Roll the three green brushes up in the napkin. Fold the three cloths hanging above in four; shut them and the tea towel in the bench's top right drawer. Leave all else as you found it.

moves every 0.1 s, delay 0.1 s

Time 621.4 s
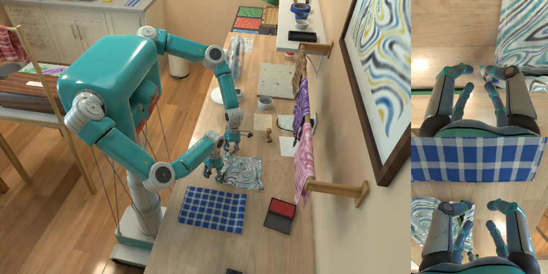C543 R499758468500600500445500583039t500473624i526500623m500526623r473500623e451698416 L522768519499600499555500417032t500523623i523500623m500477623r478500623e500667570

Lt500495500i494500500m500505500r503500501
L502505503t500495500i494500500m500505500r503500501
Lt500495500i494500500m500505500r503500501
Lt500495500i494500499m500505500r504500500
Lt500495500i494500499m500505500r505500500
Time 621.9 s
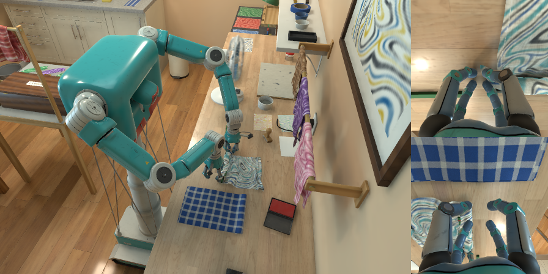C543 R500758468500600500445500583039t500473624i526500623m500526623r473500623e451698416 L523770520499600500555500417016t500514623i514500624m500485623r484500623e500668569

Lt500495500i494500500m500505500r505500500
Lt500495500i495500500m500506500r505500500
Lt500495500i495500500m500506500r505500500
Lt500494500i493500502m500506500r505500500
Lt500493499i492500501m500508501r506500500
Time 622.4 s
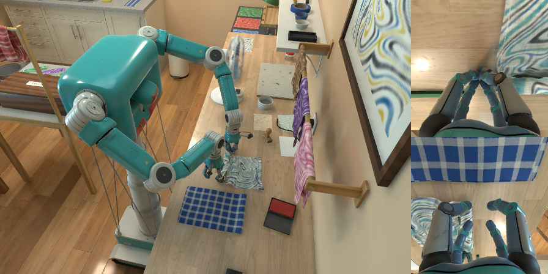C543 R500758468500600500445500583039t500473624i526500623m500526623r473500623e451698415 L523770520500600500555500417003t500508624i508500624m500491624r490500623e500668569

Lt500492498i491500498m500509500r507500500
Lt500492498m500510499r509500501
Lr510500499
Lt500489494i485500493m500515493r512500492
Lt500484491i477500489m500522489r521500488
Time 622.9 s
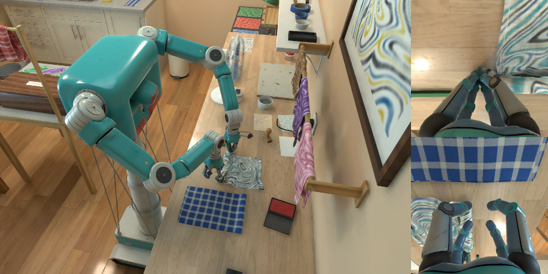C543 R500758468500600500445500583039t500473624i526500623m500526623r473500623e451698415 L523770520500600500555500417000t500506627i507500628m500493628r493500628e500668569

Lt500481489i472500485m500527485r525500484
Lt500482489r525500485
hold
hold
hold
hold
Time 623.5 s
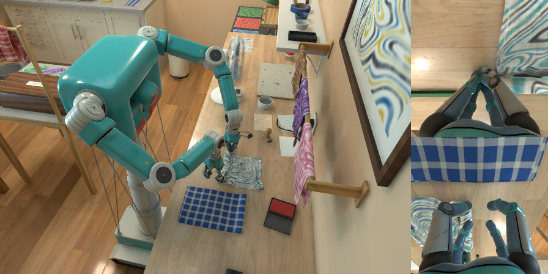C543 R500758468500600500445500583039t500473624i526500623m500526623r473500623e451698416 L523770520500600500555500417000t500505626i506500628m500495627r493500627e500668569

L499498500
hold
hold
hold
hold
L499498500
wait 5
L499498500
hold
hold
hold
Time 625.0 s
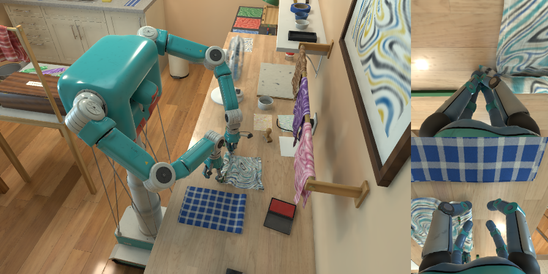C543 R500758468500600500445500583039t500473624i526500623m500526623r473500623e451698416 L523770520500600500555500417000t500505626i506500628m500495627r493500627e500668569

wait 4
L498495501
L497491501
L497489501
L496489501
L495490501
